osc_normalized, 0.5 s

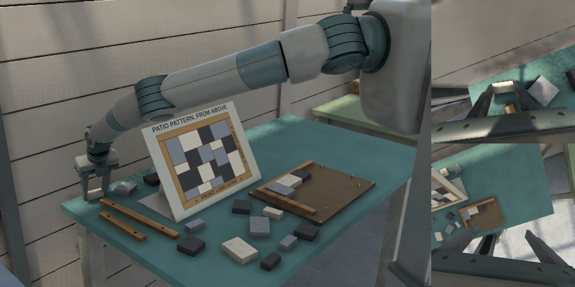R 498 -156 1358, 0 0 -100, 0 -100 0, 128. L 621 749 901, 39 9 -92, 23 -97 0, 56. Base. Camera -786 847 1628, 87 -32 -38, -35 -94 1

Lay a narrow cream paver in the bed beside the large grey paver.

[0.000, 0.000, 0.000, 0.000, 0.000, 0.000, -1.00, -0.111, 0.030, 0.245, 0.000, 0.000, 0.000, 0.28, 0.000, 0.000, 0.000]
